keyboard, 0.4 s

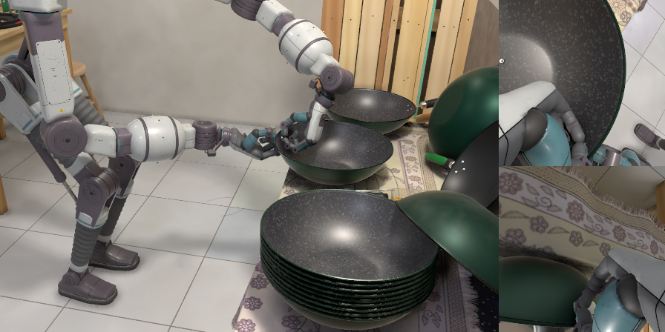R 111 709 1576, 84 -50 -20, 54 79 29, 0, tips 25 46 133, 28 68 135, 9 55 81. L 119 711 1572, -81 49 33, -29 -82 50, 0, tips 24 -46 133, 27 -69 136, 8 -56 100. Base. Camera 1347, 1 46 89, 100 -2 0

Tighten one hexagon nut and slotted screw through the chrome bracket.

L> thumb 0 7 2 index -1 -7 1
